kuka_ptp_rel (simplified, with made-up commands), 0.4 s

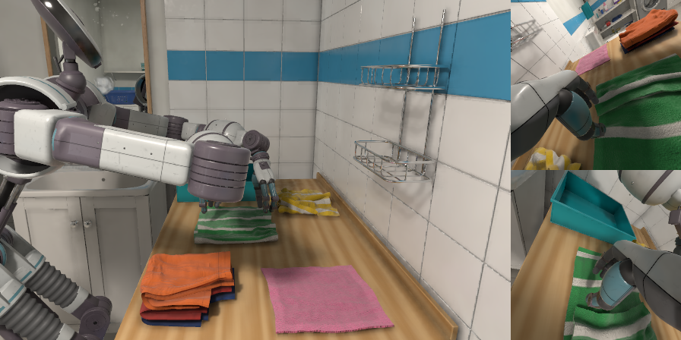R joints 111 31 -98 126 -125 59 -136, 527 110 72, -3 -6 -100, 52 85 -6, 51, tips 22 22 153, 30 93 155, 6 93 154. L joints 99 45 -78 97 102 -53 -40, 723 64 73, 1 -12 -99, -14 98 -12, 51, tips 22 -22 153, 29 -93 154, 5 -93 154. Torso joints 412. Base. Camera 415 -1132 543, 22 94 -26, 97 -22 1

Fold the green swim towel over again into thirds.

R: PTP_REL {A1 -0.40, A2 -6.49, A3 0.01, A4 -5.35, A5 1.31, A6 -4.06, A7 -5.58}
R: GRIP(50.4)
L: PTP_REL {A1 0.92, A2 2.17, A3 0.24, A4 -3.74, A5 2.84, A6 -5.63, A7 -7.53}
L: GRIP(50.5)
